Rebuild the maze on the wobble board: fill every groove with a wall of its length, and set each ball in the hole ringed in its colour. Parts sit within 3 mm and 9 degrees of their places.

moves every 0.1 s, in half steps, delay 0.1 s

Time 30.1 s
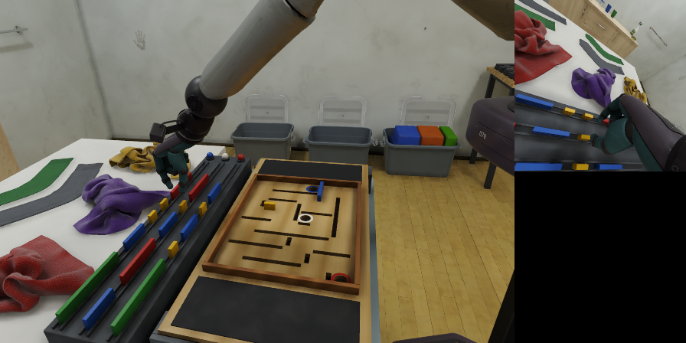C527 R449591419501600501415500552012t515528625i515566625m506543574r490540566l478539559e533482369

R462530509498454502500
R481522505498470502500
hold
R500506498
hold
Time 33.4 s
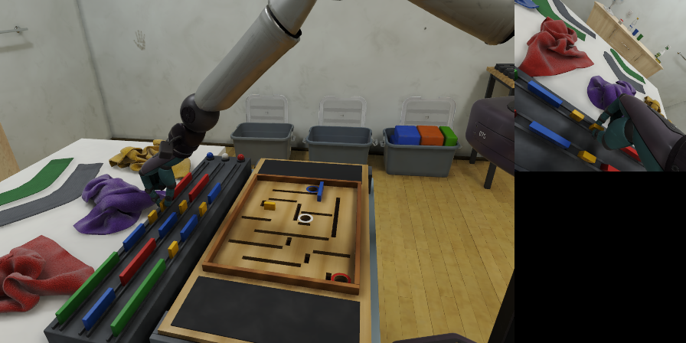C527 R442600420500600500404500527000t515537624i516556626m507544568r490541560l479541554e532490393

R536450487501524496500
R568450475501544492500
R597454470499558490500
R618462465499570490500
R626468464501574490500
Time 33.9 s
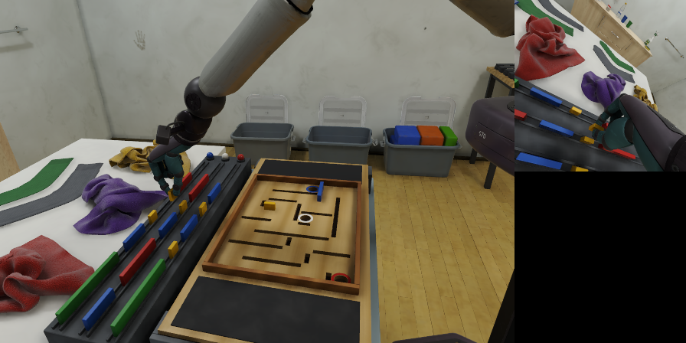C527 R451591416503600500411503546000t515537624i516556626m507544568r490541560l479541554e534479376

R628478464502576488500e536518309
R628482464502574488500
R628488464502574488500t502506498m500500499
R631492462502574488500
R633498463502576486500
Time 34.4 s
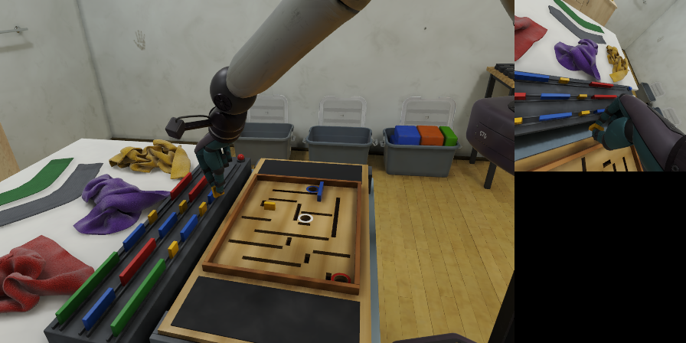C527 R477586408509599496447509585000t515537624i516556626m507544568r490541560l479541554e542480340

R633502463502576486500
R633506463500574486500
R628510464500572486500
R616512468500570488500
R596516476500562488500e512534469
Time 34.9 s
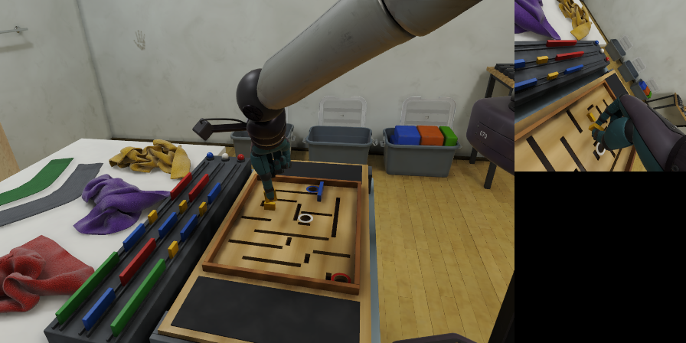C527 R505587400514598489499511599000t516537624i516556626m507544567r490541560l479541554e551486321

R567516483499548490500e503530482
R542516492499530492500
R519510497501516496500
hold
R504502501
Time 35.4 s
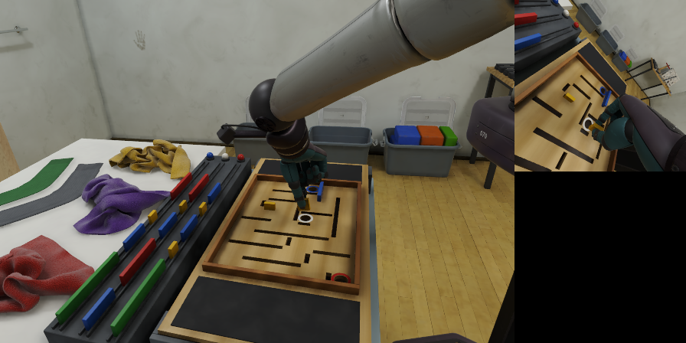C527 R518590396515598485531510594000t516537624i516556626m507544567r490541560l479541554e552491317

hold
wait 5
R501500504
R501500506
hold
hold
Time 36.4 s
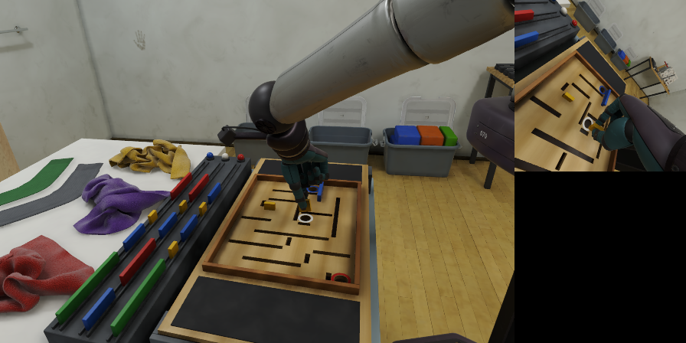C527 R518590396516598485532509594000t516537624i516556626m507544567r490541560l479541554e552492317

hold
R499516494500498500500
R495532489502496500500
R495540489
R499532494
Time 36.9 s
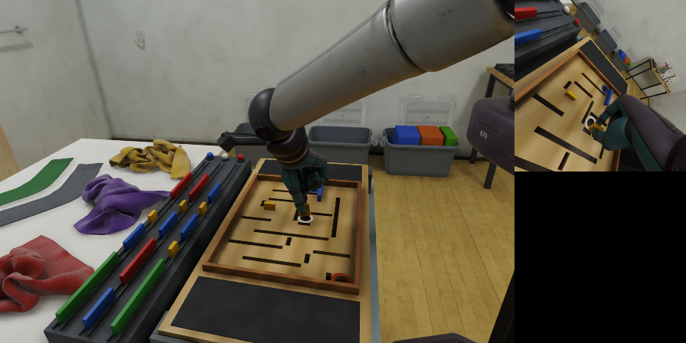C527 R518593395516598486531509595000t516537624i516556626m507544567r490541560l479541554e552493316

R502518502500498502500
R503508508501498504500
R503502508503498508500
R501500504506500513500
R504500499515500522500
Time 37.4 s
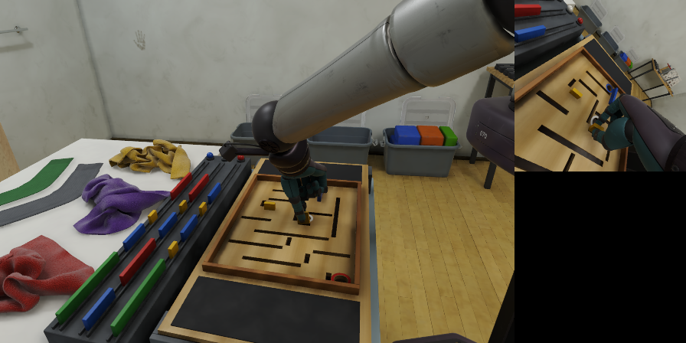C527 R518597395513598487529508595000t515537624i516556626m507544567r490541560l479541554e551496316

R507502495524500530500
R507504491529500526500
R507506491528500518500
R503508494518500505500
R502508498507500495500
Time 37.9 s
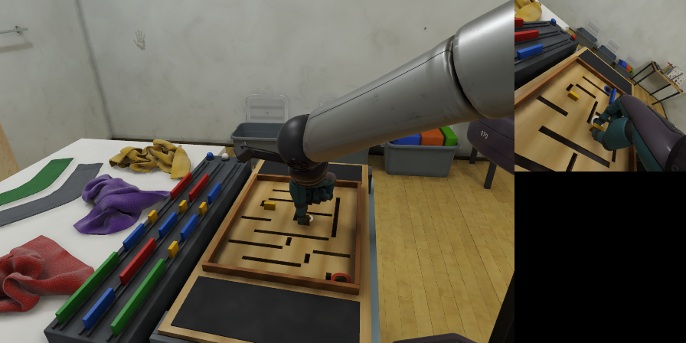C527 R518598394498600504529497596000t515537624i516556626m507544567r490541560l479541554e561501306

hold
R502502502499500494500
hold
hold
hold
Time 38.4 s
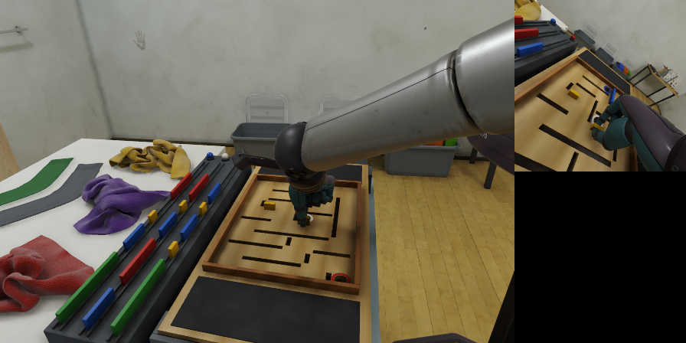C527 R518598394501600505529494596000t515537624i516556626m507544567r490541560l479541554e562505304

hold
hold
Rt500503499i500497499
R502498502t499500500i500499500
R502496502t500498500i500502500
R502492502t501496500i500504500
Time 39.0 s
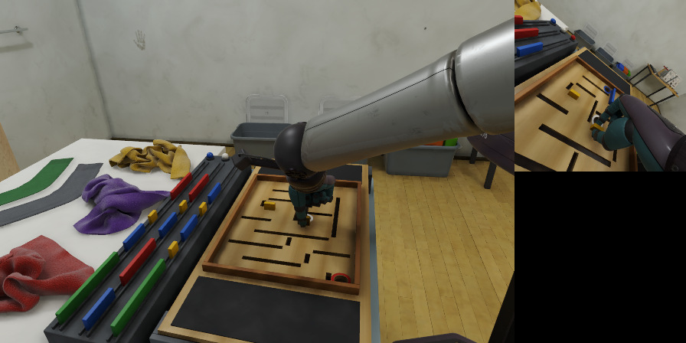C527 R518598394501600505529494596000t515537624i516557626m507544567r490541560l479541554e562505304

R502482502t500492500i499509500m500500502r500500502l500499501
R498470502498498500500t500493500i499508500m500499503l500500502
R487458506498488500500i499505500m500499504l500500503
R470454512498474500500m500499504r500500502l500500502
R442458524498456500500l500500502
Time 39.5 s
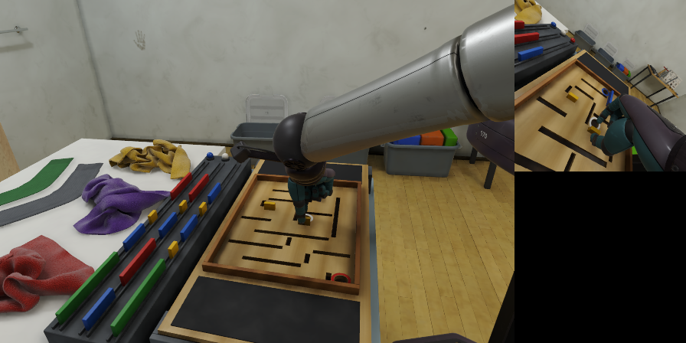C527 R517594394501600505527495596011t515528624i515565626m507543570r490541562l478540556e562501305

R417464532498442500500m499500502r500500502
R397472540498432500500m499501502r500500502l500500501
R391480541498428500500l500499501
R391488543498428500500r500499502
R389492543498428500500l501499501
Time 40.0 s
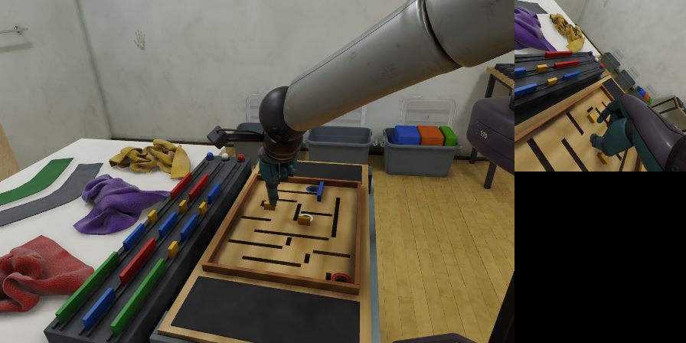C527 R501587400501600504487497599012t515528624i515566626m506544574r490541565l478540559e556490314

R389498543498428500500
R389502541498428500500
R389508541496428501500
R389512541496426501500
R389518541496426501500
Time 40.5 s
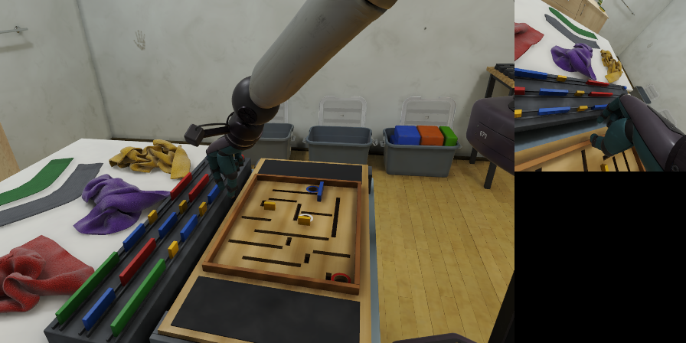C527 R477587408501600502439499579012t515528624i515566626m506544574r490540566l479539560e543477341

R393522539496428501500
R408530533496432501500
R429532528496440501500
R455530518497454504500
R477522509497470504500
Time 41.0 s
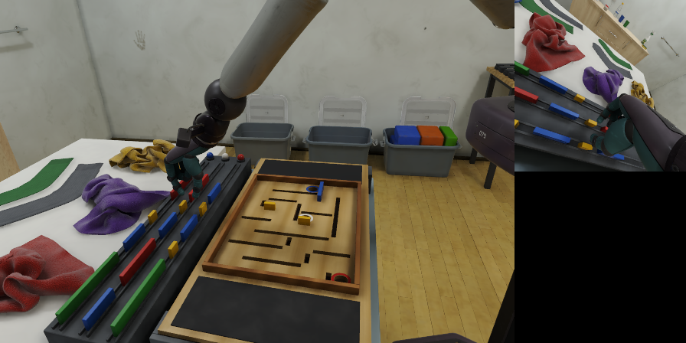C527 R456593416501600501408501540012t515528624i515566626m506544574r490540566l479539560e537475384

hold
R500506498
hold
hold
hold
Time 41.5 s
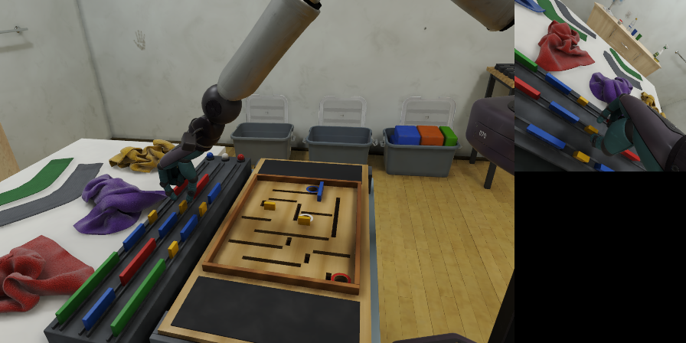C527 R453596417500600500404500527012t515528624i515566626m506544574r490540566l479539560e537478396

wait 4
R502498498
hold
hold
R502508498500498500500t500505500i500494500
R501520496
R501524496i501493500
R500520498t500504500i501493500
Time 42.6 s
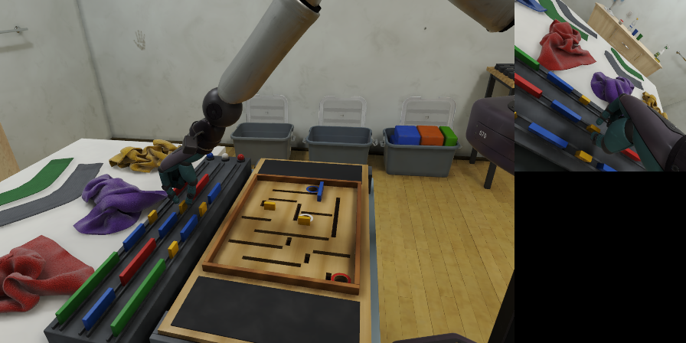C527 R453598416500600500404500527005t515532624i515561626m506544574r490540566l479539560e537479397

Rt500504500i501493500
Rt500504500i501493499
Rt500501500
Rt500504499i501494498m500500499r500500499l500500499
Rt500505498m500500497r500500497l500500497
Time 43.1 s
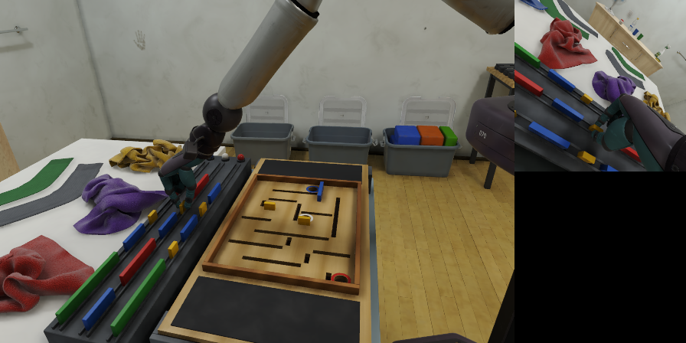C527 R453600416500600500404500527000t515534625i516554626m506544574r490540566l479539560e536481397

Rt500507498i501494498
Rm500500497r500500497l500500497
R502500498i501493498m500500497r500500497l500501498
Rt501505499m500500497
hold
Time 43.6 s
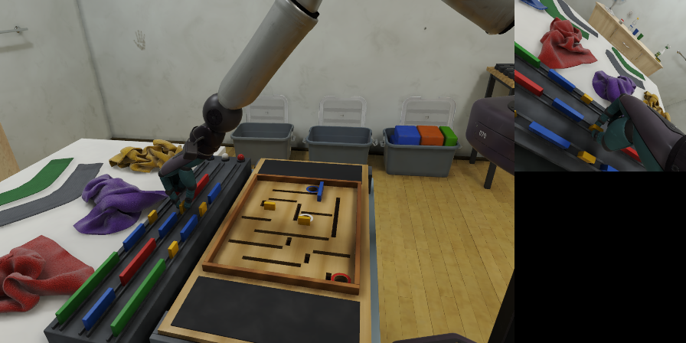C527 R453600416500600500404500527000t515536624i517555626m506544569r491540561l479540556e536481397

Rm500500498r499501499l500500499
hold
R504492501
R504480501
R508462499502500498500
R520446499505500497500
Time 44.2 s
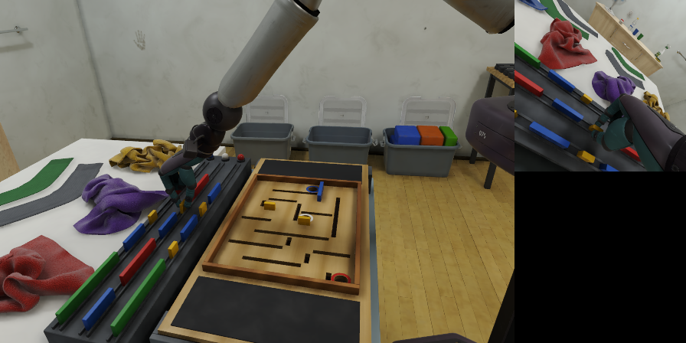C527 R453599416500600500404500527000t516535625i517554626m506544567r490541560l478540555e537481397

R545438498507502495500
R577442497509502491500
R606452497510504489500
R622466495512504490500
R630482496512504490500
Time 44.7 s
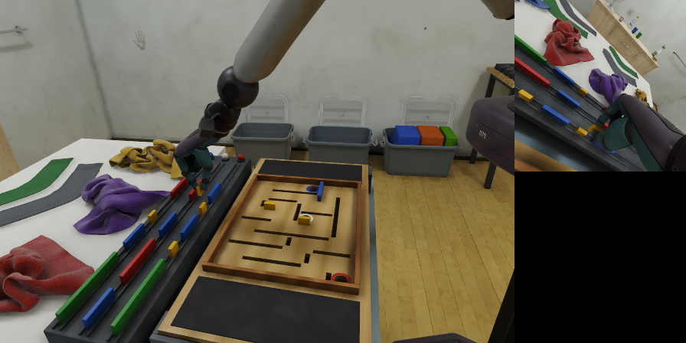C527 R467588416505600505404503528000t516535625i517554626m506544567r490541560l478540555e542468390

R632496497512504488500
R624506498512504488500
R606514497512504490500
R579518497509502491500
R549518497
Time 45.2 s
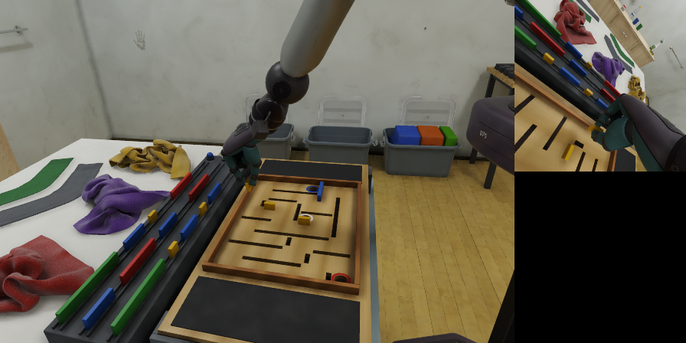C527 R492588415513598513405508531000t516535625i517554626m506544567r490541560l478540555e549458380

R524514499503500494500
hold
hold
hold
hold
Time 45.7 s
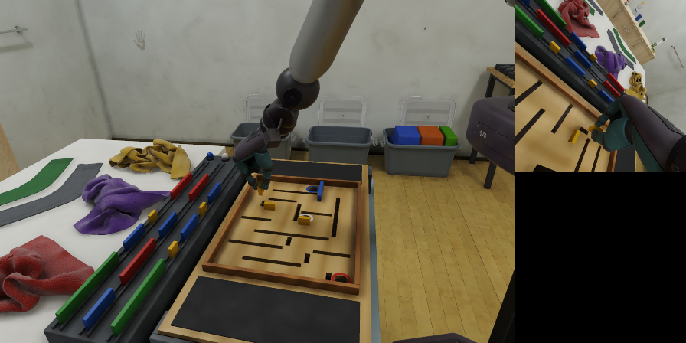C527 R497590415516598515406510532000t516535625i517554626m506544567r490541560l478540555e548458376

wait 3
R505518497500500498500
R505534495499500496500
R505538495
R503530496
R500516500
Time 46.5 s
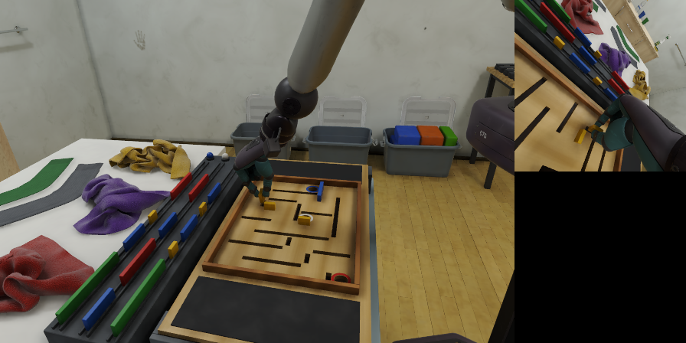C527 R497595414518597515406512532000t516535625i517554626m506544567r490541560l478540555e546461376

R496508501498500502500
R496502501493500503500
R500500502487500508500
R505502505477498517500
R511502508470498526500t501506498i501495498r500501499
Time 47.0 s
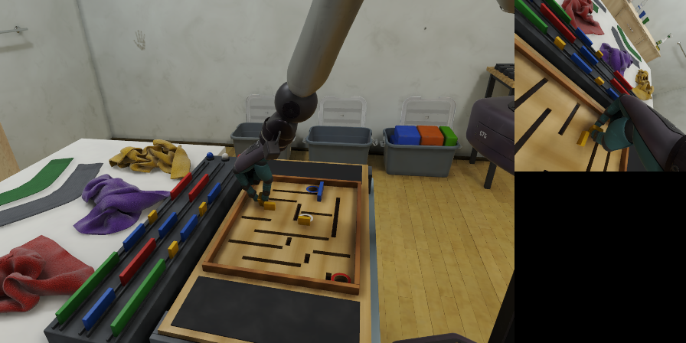C527 R496597414515598510406511531000t515535625i517554626m506544567r490541560l478540555e545462381

R513502508471498530500
R511502506480500527500
R508504501495500518500
R504506499505500507500
R503506496508500501500
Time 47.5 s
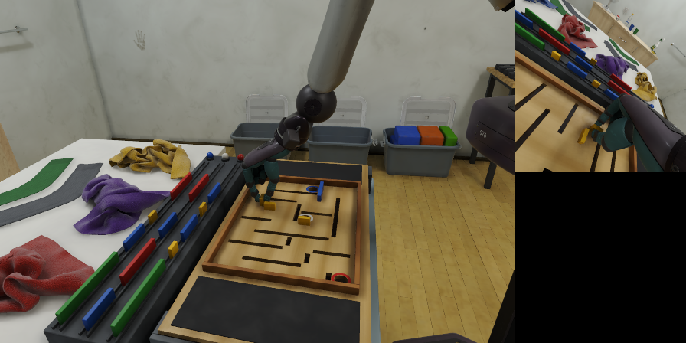C527 R498598415498600497404499530000t516535624i517554626m506544567r490542560l478540554e553463408

hold
R502500500
hold
hold
hold
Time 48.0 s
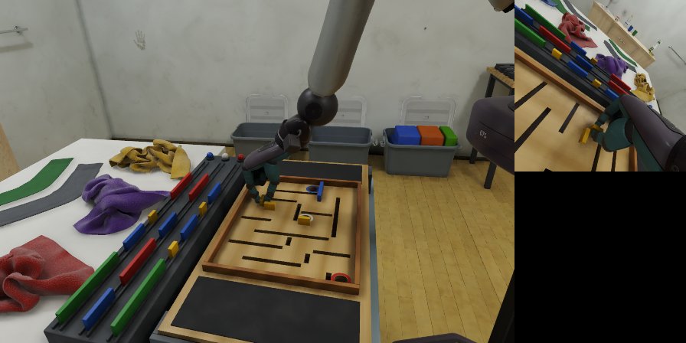C527 R498598415499600500404499530000t516535624i517554626m506544567r490542560l478540554e551463405

hold
R502498500t501503499i500497499
Rt500501500i500499500
R502496500t500498500i500502500
R502492500t500496500i500504500
R502482500t500491500i499512499m500500502r500500502l500500501
R500468500t500493500i499510499m500499503l501499502
R489454506t500498500i499506500m500499504r500500503l501499503
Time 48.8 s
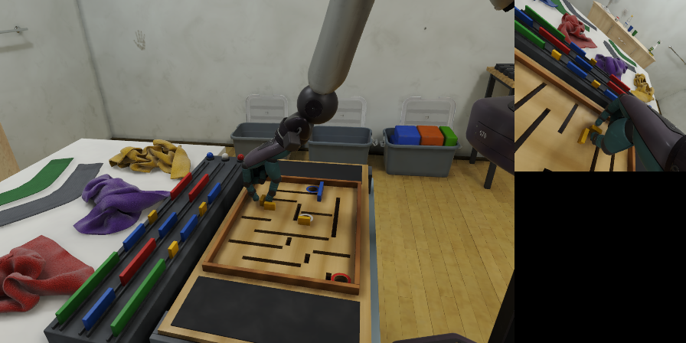C527 R498597415499600500405499530010t515529624i516562625m506544568r490541561l478540555e552462404

R471444516500498500500m500499504
R439448532i499500500m500500502r500500502l500500502
R410462548500498498500m500500502r500500502l500500502
R390486559500498498500m500501502
R388510561r500500502
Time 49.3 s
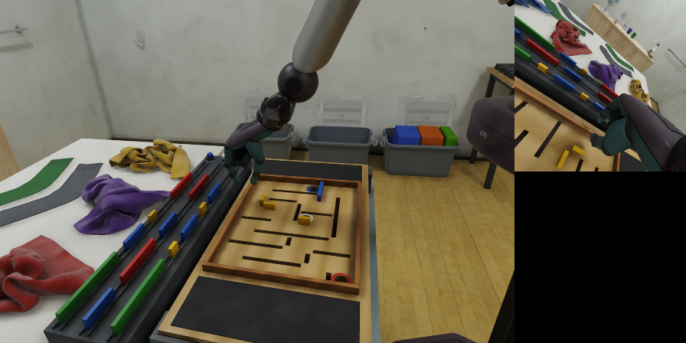C527 R487587420499600500404499529011t516528624i515566625m506543573r490541564l478539559e556458404

R405532553500498500500r500499501
R430544540500498500500r500499501
R460542523
R482532510
R495518503
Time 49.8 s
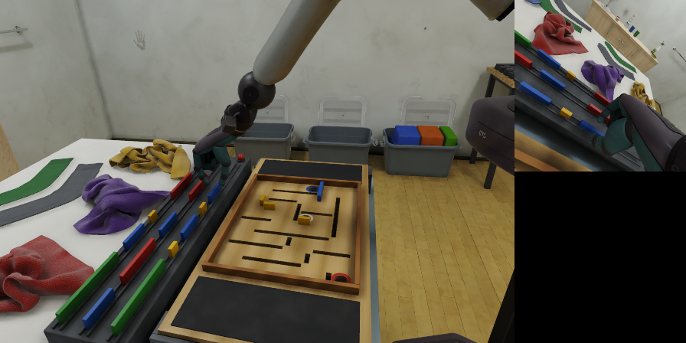C527 R470594430500600500404501527011t516528624i515566625m506543574r490540566l478539559e548471411

hold
R500500500
hold
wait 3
R502510500t499505500i500495500
R502520500
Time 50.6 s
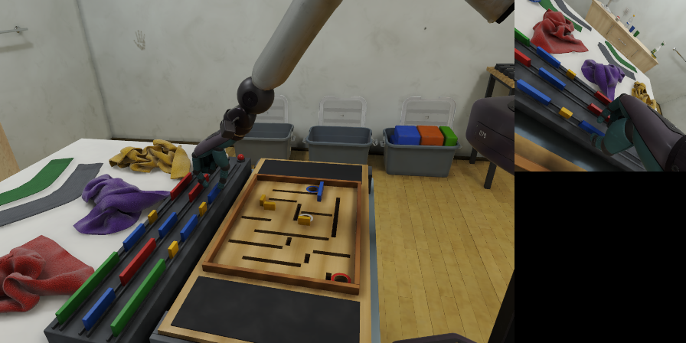C527 R469596430500600500404500527011t516528624i515566625m506543574r490540566l478539559e547473412

R502524500500498500500i501495500
R502520498t500504500i500495500
Rt500504500i500495500
R502504498t500504500i500495500
Rt500504500i501495500
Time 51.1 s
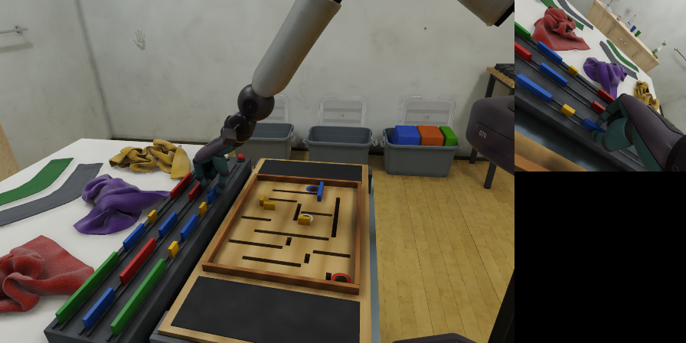C527 R469600430500600500404500527001t515535624i516558626m506544574r490540566l478539559e546476413

Rt500501499i500498499
Rt501505498i501495498m500500498r500500498l501500499
Rm500500497r500500497l501500497
Rt501506499i501495499m500500497r500500497
Rm500500497r500500497l500500498
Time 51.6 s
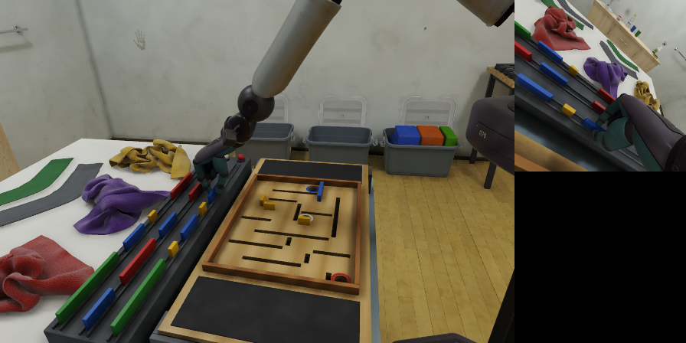C527 R469600430500600500404500527000t515537624i516556625m506544572r490540564l479539558e546476413

Rm500500497l500501498
Rm500500497r500501498
hold
hold
R502486500
R504472499
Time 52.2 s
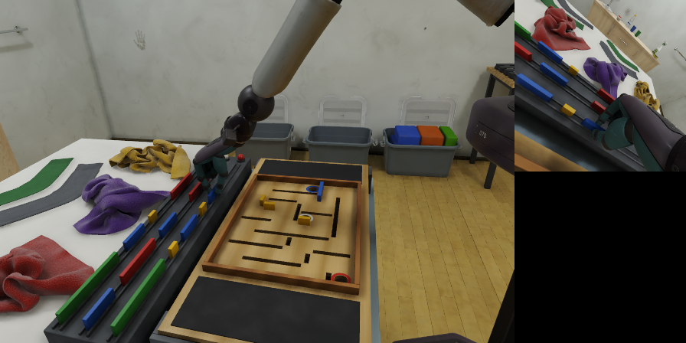C527 R469600430500600500404500527000t515537625i516556626m506544568r490541561l479540555e546476413

R511454494500502498500
R524444485501502496500
R551442471501502492500
R577448459501502490500
R596460449502502488500
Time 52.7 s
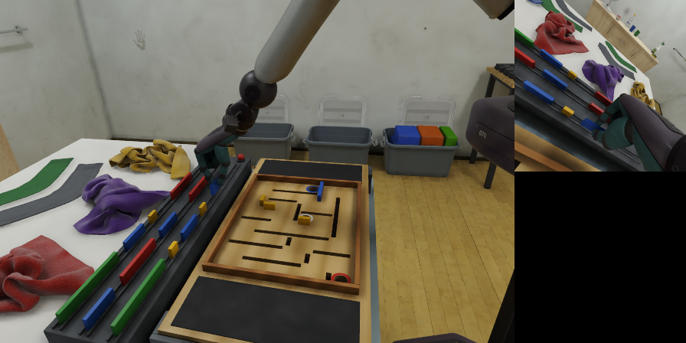C527 R473592428502600500404502527000t515537625i516556626m506544568r490541561l479540555e549468409

R603472444500502488500
R605484442500502486500
R608492441500502486500
R610500441502502486500
R607506443502504486500
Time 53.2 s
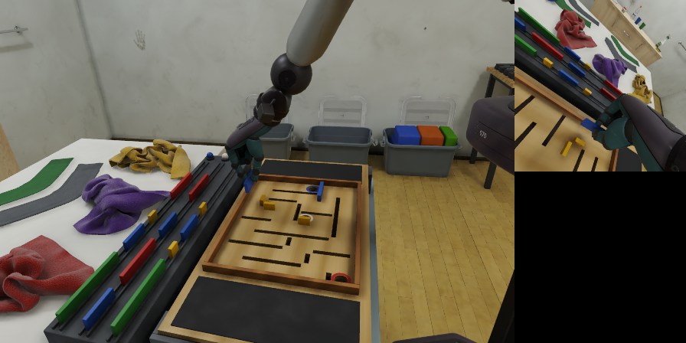C527 R494586416511599501405510529000t515537625i516556626m506544568r490541561l479540555e556455397

R594512449502504488500
R577516459502502488500
R550518473
R530516486501500494500
hold
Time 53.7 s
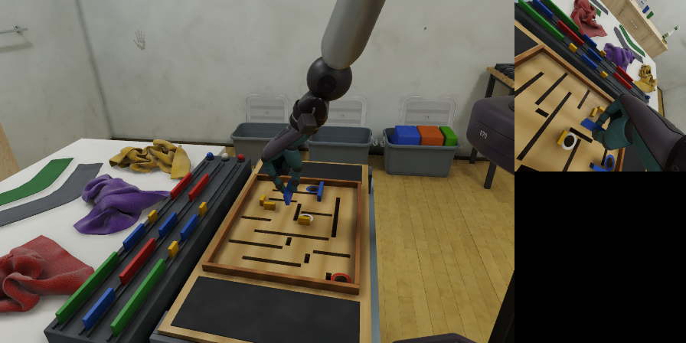C527 R512589406519598502406517531000t515537625i516556626m506544568r490541561l479540555e557451385

R506504499
hold
hold
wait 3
R507516497497500495500
R511532495495500491500
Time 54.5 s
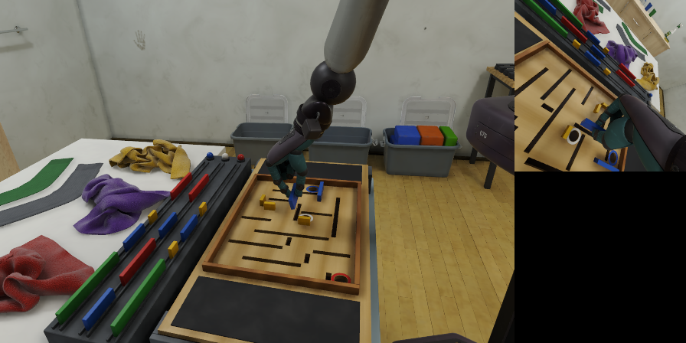C527 R514590406520598502407519531000t515537625i516556626m506544568r490541561l479540555e556451385

R513538496495500491500
R506530499
R502516500
R498508502
R496504501
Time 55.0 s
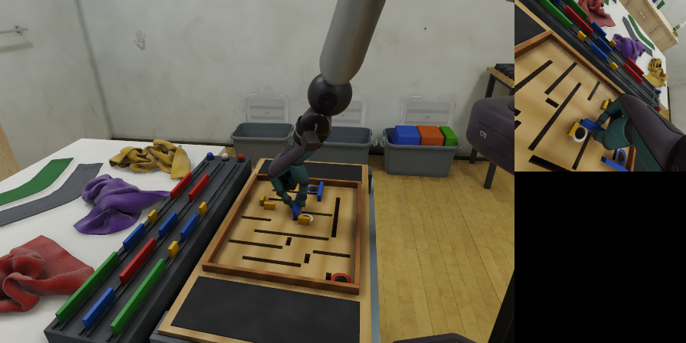C527 R515596405525597499408524530000t515537625i516556626m506544568r490541561l479540555e552455387

R496502499
R499502496501498506500
R503500494502498514500
R509502493501498522500
R513502496500500528500
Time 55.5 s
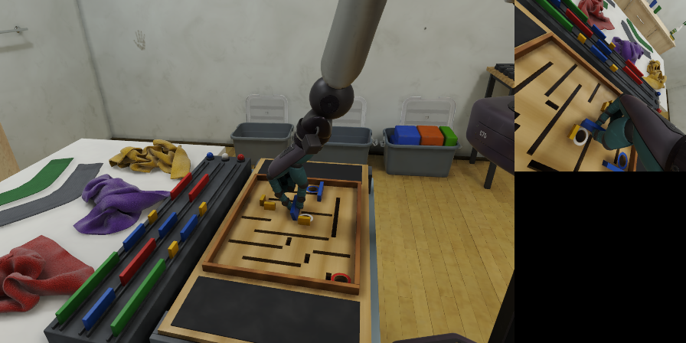C527 R515597404520598500406519530000t515537625i516556626m506544568r490541561l479540555e552456387

R512504498498500530500
R512504500498500528500
R510506501497500520500
R506506501
R504506501
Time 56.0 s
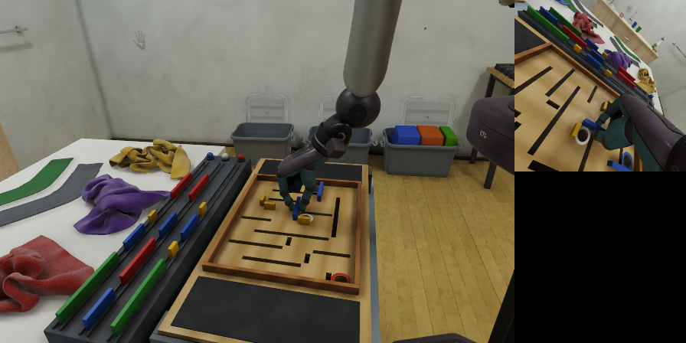C527 R516598404502600499405502530000t515537624i516556626m506544568r490541561l479540555e551458395

hold
R502500500
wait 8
Rt501503499i500496499
R502498500t500501500i500499500
R502496500t500499500i500502500
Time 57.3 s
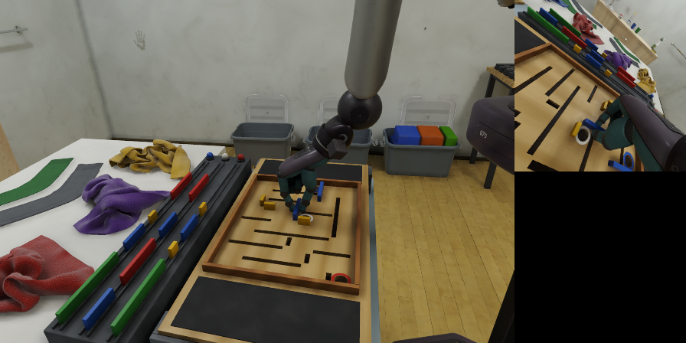C527 R516598404501600499404501530000t515536625i516556626m506544568r490541561l479540555e551459396

R502492500t500497500i500504500
R502482500t500494500i499507500m500500501r500500501
R500470500t500492500i499509500m500500502r500500502l500500502
R488456502i499506500m500500502l500499503
R467450507t500497499m500500502r500500502
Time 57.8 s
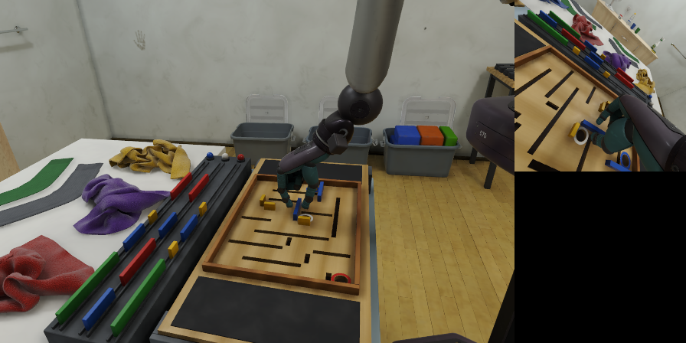C527 R516596404501600499405502530008t515531625i516563626m506544569r490541562l479540555e553457395

R434452513500498502500m500500502r500500502l500499502
R405460517i500500499m500500502r500500502l500500502
R386472520502498500500m500500502r500500502
R378482521502498500500m500500502
R376494520m500500502r500499501
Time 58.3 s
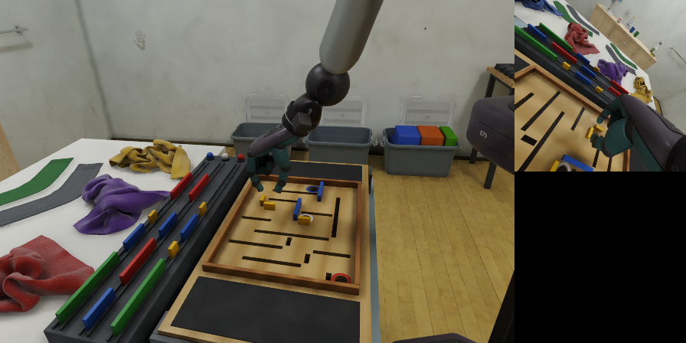C527 R499587407501600499404501529012t515528624i515565625m506544572r490541565l478539559e557453393

R376502522
R377514523500498502500m500500501
R382524521
R400536518
R424542511
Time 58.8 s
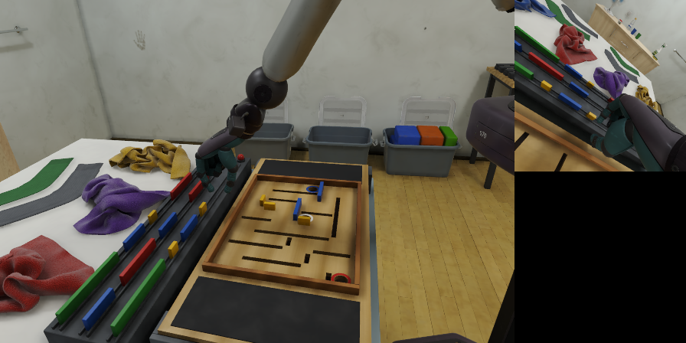C527 R475588411501600499404501528012t515528624i515566625m506544574r490540566l478539559e548462395

R457538506502500502500
R479528503
hold
R500506502
R502502500
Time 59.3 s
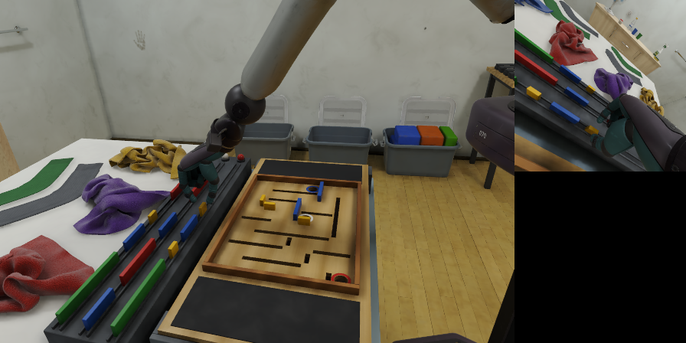C527 R465596413500600500404500527012t515528624i515566625m506544574r490540566l478539559e541472395

hold
hold
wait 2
R502510500t500503500i500496500
R502520498
R502524498500498500500i500496500
